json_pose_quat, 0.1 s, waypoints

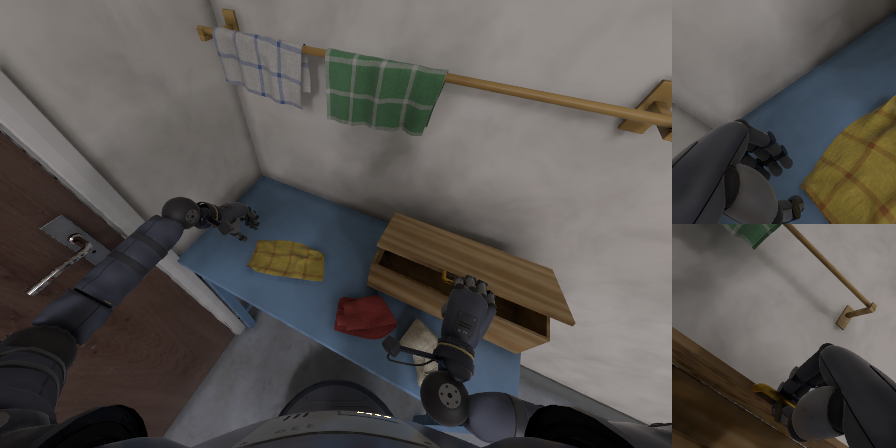R 358 -261 208, 73 -39 -57, 51 -25 82, 0, tips 15 44 123, 19 53 125, 5 49 125, -12 55 121, -27 58 109. L 576 261 102, 0 -10 -99, -89 45 -5, 30, tips 15 -24 124, 21 -69 125, 4 -69 125, -13 -70 122, -28 -71 109. Base. Head 0 52. Camera 126 0 719, 61 0 -79, 0 -100 0
{"right": {"position": [0.358, -0.261, 0.208], "rotation": [0.402, 0.755, 0.461, 0.235], "gripper": 0.000, "thumb": [0.015, 0.044, 0.123], "index": [0.019, 0.053, 0.125], "middle": [0.005, 0.049, 0.125], "ring": [-0.012, 0.055, 0.121], "little": [-0.027, 0.058, 0.109]}, "left": {"position": [0.576, 0.261, 0.102], "rotation": [0.026, 0.523, -0.851, 0.043], "gripper": 0.030, "thumb": [0.015, -0.024, 0.124], "index": [0.021, -0.069, 0.125], "middle": [0.004, -0.069, 0.125], "ring": [-0.013, -0.070, 0.122], "little": [-0.028, -0.071, 0.109]}, "base": [0.000, 0.000, 0.000], "head": [0.000, 0.909]}

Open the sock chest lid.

{"right": {"position": [0.357, -0.261, 0.213], "rotation": [0.404, 0.756, 0.458, 0.234], "thumb": [0.017, 0.062, 0.115], "index": [0.019, 0.039, 0.119], "middle": [0.005, 0.043, 0.122], "little": [-0.027, 0.057, 0.109]}, "left": {"rotation": [0.027, 0.523, -0.851, 0.044]}, "base": [0.000, 0.000, 0.001]}
